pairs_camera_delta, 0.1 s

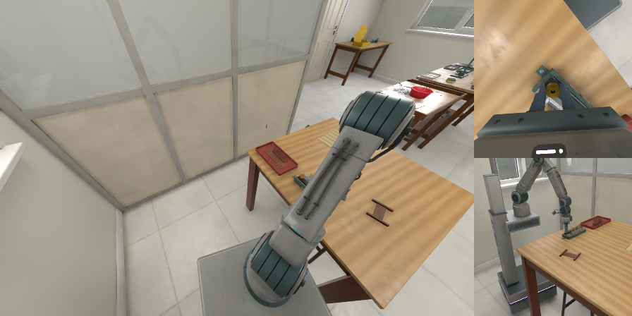R 431 192 774, 0 70 72, -98 -16 15, 27. Base. Camera 1514, 0 -70 -71

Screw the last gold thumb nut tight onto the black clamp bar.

position x=-1 y=+1 z=+0 rotation rx=-1.0 ry=+22.0 rz=+22.5 grip=-27 | base forward=+0 left=+0 turn_left=+0.0
